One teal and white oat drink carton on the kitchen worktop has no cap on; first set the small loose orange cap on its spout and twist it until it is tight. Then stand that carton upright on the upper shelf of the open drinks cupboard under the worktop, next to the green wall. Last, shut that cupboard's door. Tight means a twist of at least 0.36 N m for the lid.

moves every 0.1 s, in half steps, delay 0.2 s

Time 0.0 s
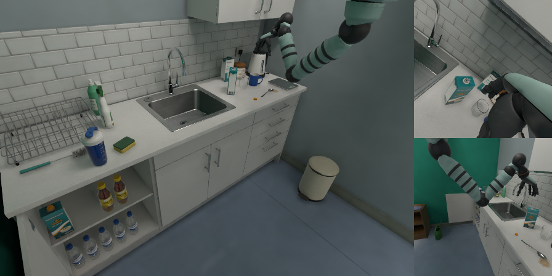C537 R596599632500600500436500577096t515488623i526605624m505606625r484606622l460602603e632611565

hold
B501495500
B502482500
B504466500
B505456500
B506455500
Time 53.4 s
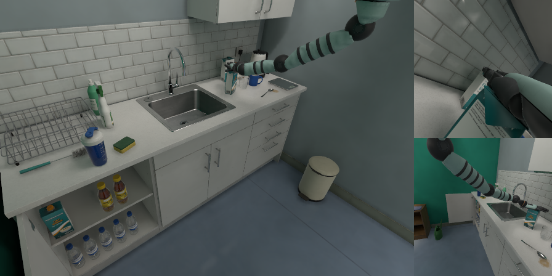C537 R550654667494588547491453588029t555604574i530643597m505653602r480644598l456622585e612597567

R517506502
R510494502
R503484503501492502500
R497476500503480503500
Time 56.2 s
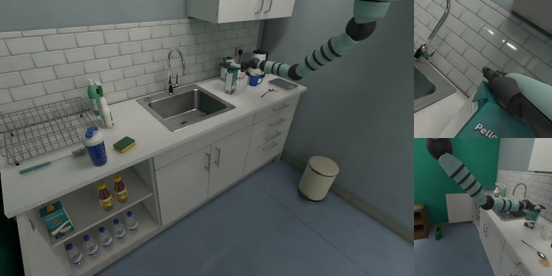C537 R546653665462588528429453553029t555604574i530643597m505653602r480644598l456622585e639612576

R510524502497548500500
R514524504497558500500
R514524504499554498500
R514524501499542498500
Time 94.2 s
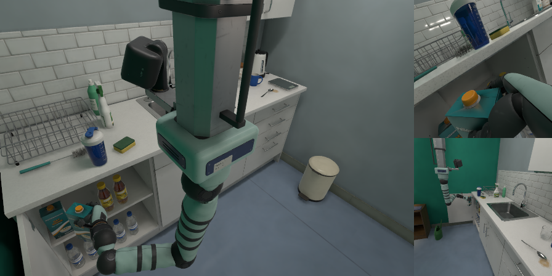C537 R379710386412545516517498599053t516514624i524582626m505582625r486581622l465580608e489706349

Ri501487499r499497500l492497501
Rt504525495i501487499r499497500l492496500
Ri501487499r499497500l492497500
R500510500i501486499r499497500l492497500
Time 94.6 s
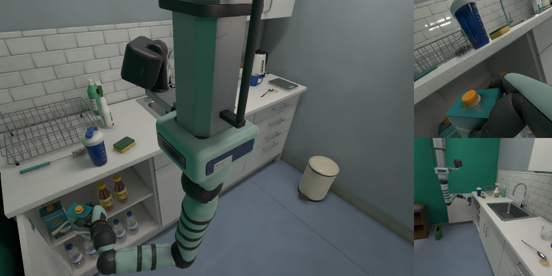C537 R379711386412545516517498599053t516514624i524583625m505582625r486581622l465580609e489706349

R501528502i501486499r499497500l492497500
R504554505i501486499r499497500l492497500
R505574506502500499500i501486498r499497499l492497500
R505586506i501486498r499497499l492498500
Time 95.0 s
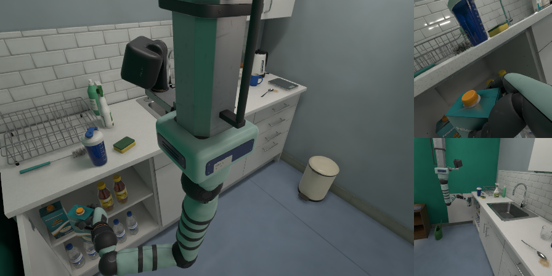C537 R379715386412545516517498599053t516514624i524582626m505582625r486581622l465579608e491707350

R504582505t504526495i501486498r499497500l492498500
R503566503500498500500i501487499r499497500l492498500
R501544502t505525495i501487499r499497500l492497501
R501524502i501487499r499497500l492497501
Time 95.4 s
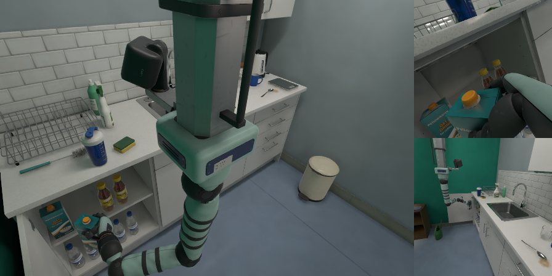C537 R380734388413546516516497599053t515514624i524582625m505582625r486582621l465580608e494707351

R501506502i501487499r499497500l492497501
Ri501487499r499497500l492496500
Ri501487499r499497499l492497500
Rt504525495i501486498r499497499l492497500
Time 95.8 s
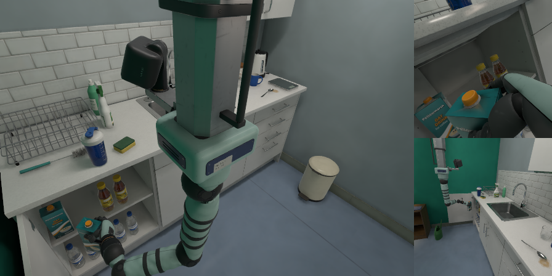C537 R380739388412546515516497599053t516514624i524583625m505582625r486581622l465580609e495707351

Ri501486498r499497500l492498500
R495496504i501486499r499498500l492498500
R483498517502502499500i501487499r499498500l492497500
R467498532502504499500i501487499r499497500l492497500
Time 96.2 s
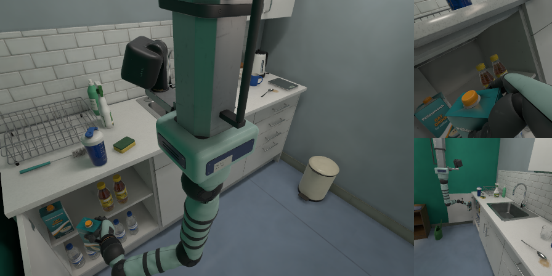C537 R380739388413546515516497599053t515514624i524582625m505582625r486581621l465580608e495707351

R450496549500506500500i501487498r499497500l492498500
R440498560500508500500i501487498r499497500l492498500
R436500563500510500500i501487499r499497500l492498500
R436500563500508500500i501487499r499497500l492497501
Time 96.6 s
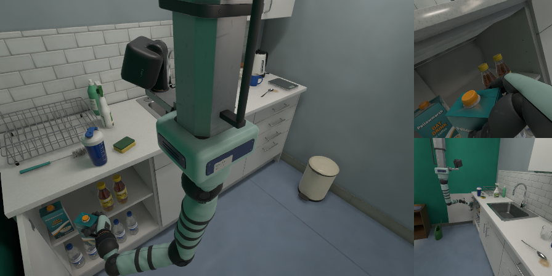C537 R372739396413547519519497598053t515514624i524582625m505582625r486581622l465580608e488706351

R439498564502508499500i501487499r499497500l493497501
R443498563502508499500t504524495i501487499r499497499l493497501
R446498557i501487499r499497499l492497500
R451500551500504500500i501487499r499497499l492497500
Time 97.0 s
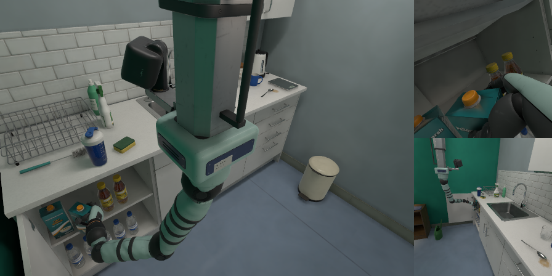C537 R359740411415547524525496597053t515514624i524583625m505582625r486581622l465580609e470701353

R457502548i501487499r499497500l492497500
R460500546t504525495i501487499r499498500l492497500
R462500545i501487499r499498500l492497500
R466502541i501487499r499497500l492497500
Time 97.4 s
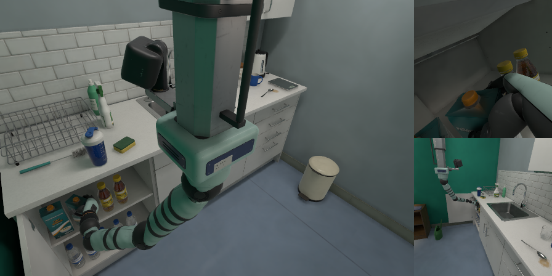C537 R349741422416547526527496596053t515514624i524583625m505582625r486581621l465580609e455694358

R476510528i501487499m501494499r499497500l492497500
R489514512i501487498m501494499r499497500l492497500
R497510503i501487499m501494499r499497500l492497500
Ri501487499m501494499r499497500l492498501
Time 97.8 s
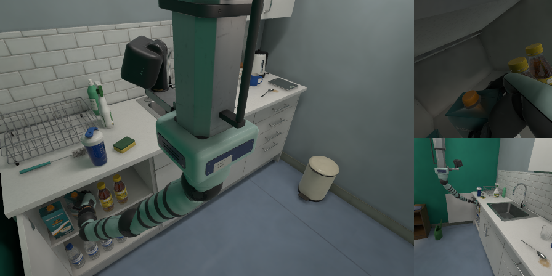C537 R343743429416547526528496596053t515514624i524583625m505582625r486582621l465580608e443684364

Ri501487499m501494499r499497500l493498501
Ri501486499m501494499r499497500l493497500
R499504498t503517497i501490499m500496499r499498500l497498500
Rt501505500i500497500m500499500r500499500l498500500
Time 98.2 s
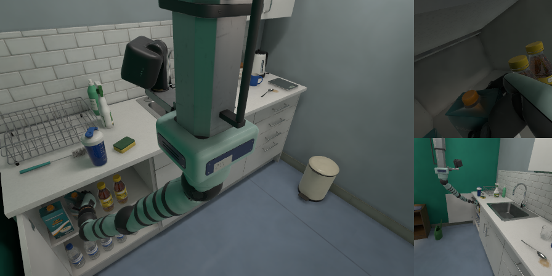C537 R342744430416547526528496596053t516515624i524583625m505582625r486581622l465580609e440681364

Rt499500500i500501500m500501500r500501500
R503502497t499500500l500501500
Rt499500500i500501500m500501500r500501500l500502500
Rm500501500r500501500
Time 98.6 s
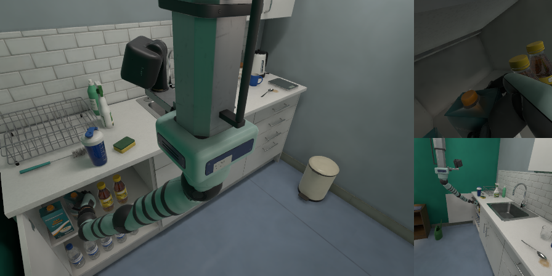C537 R342744430416547526528496596057t516512625i524585625m505584625r486582622l465580609e438680365

Rt500498500i500503500m500503500r500504500l499504500
Rt500492500i501506500m500507500r499507500l498508500
Rt500488500i501510500m500509500r499509500l498509499
Rt500491500i501507500
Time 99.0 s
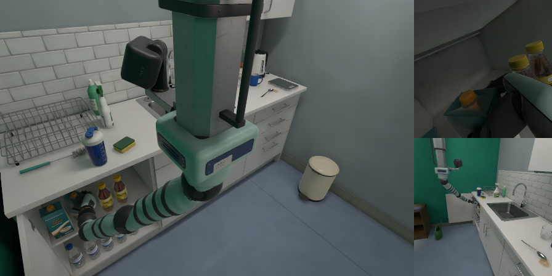C537 R342745430416547526528496596061t515511625i524587626m505586625r486585622l464584609e439681364

Ri500502500m500503500
Ri500498500m500499500l500501500
hold
hold
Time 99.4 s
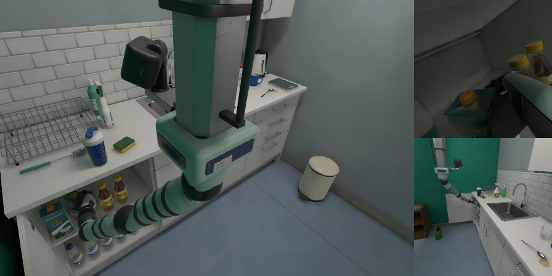C537 R342745429416547526528496596079t515501625i525595626m505594625r485593622l463592608e439681364

R503500500i500499500
R516498494
R532498489
R548500483
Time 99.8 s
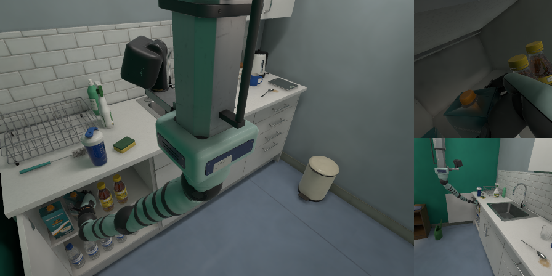C537 R342744429416547526528496596078t515500625i525593626m505593625r485593622l462592608e439681364

R552498481
R556494477
R561492470
R564490455
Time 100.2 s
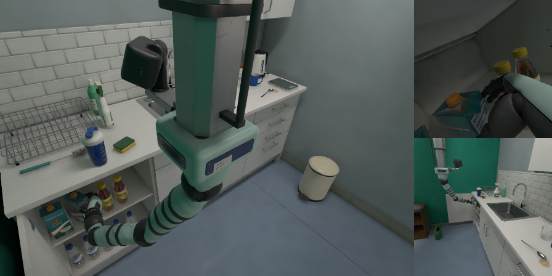C537 R353744426416547526528496596077t515500625i525593626m505593625r485593622l462592608e456694361

R566486438
R567482427
R567482424
R562482428
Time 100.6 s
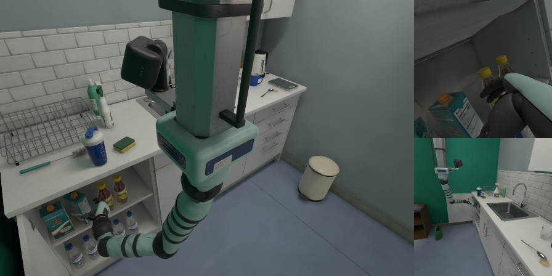C537 R366742416416547526527496596077t515500625i525593626m505593625r485593622l462592608e474703355

R557484434
R543488449
R529492466
R513494481
